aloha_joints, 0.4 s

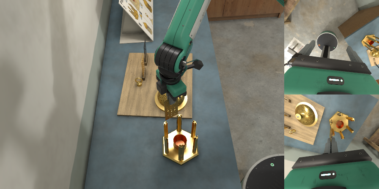R joints -9 120 -19 114 -70 53 27, 422 -543 268, 0 0 -100, 22 98 0, 2. L joints 107 16 -94 102 -74 88 -95, 500 -27 400, 0 0 -100, 0 -100 0, 110. Torso joints 805. Base. Camera 788 -156 1026, -33 -50 -80, -75 65 -10
[1.871, 0.282, -1.635, 1.777, -1.288, 1.532, -1.661, 1.00, -0.164, 2.091, -0.328, 1.989, -1.227, 0.932, 0.478, 0.02, 0.805, 0.000, 0.000, 0.000]

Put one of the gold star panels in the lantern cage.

[1.871, 0.282, -1.635, 1.777, -1.288, 1.532, -1.661, 1.00, -0.183, 2.085, -0.321, 1.991, -1.241, 0.920, 0.489, 0.00, 0.805, 0.000, 0.000, 0.000]
